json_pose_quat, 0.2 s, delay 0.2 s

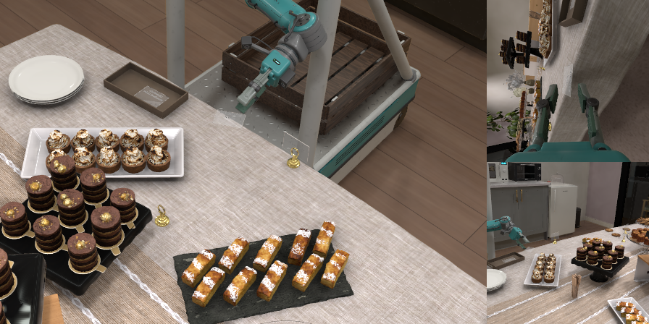R 667 295 768, 94 -3 -35, -34 -31 -89, 36. Camera 1683 1045 1828, -57 -42 -70, -63 78 5
{"arm": {"position": [0.667, 0.295, 0.768], "rotation": [0.323, -0.659, 0.491, -0.469], "gripper": 0.036}}

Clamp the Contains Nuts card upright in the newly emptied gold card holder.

{"arm": {"position": [0.674, 0.295, 0.762], "rotation": [0.394, -0.615, 0.510, -0.453]}}
